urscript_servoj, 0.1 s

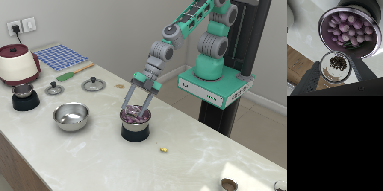R joints -1 -17 50 90 -1 17 130, 630 13 1004, 64 3 -77, -61 63 -49, 64. Torso joints 525. Camera 1229 637 1655, -60 -57 -56, -70 71 3
servoj([-0.0104, -0.2927, 0.8698, 1.5649, -0.0202, 0.3024, 2.2669])
rq_move(107)
set_torso([0.525])

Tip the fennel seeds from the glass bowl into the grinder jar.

servoj([0.1027, -0.3289, 0.9028, 1.6176, -0.2081, 0.1887, 2.3949])
rq_move(116)
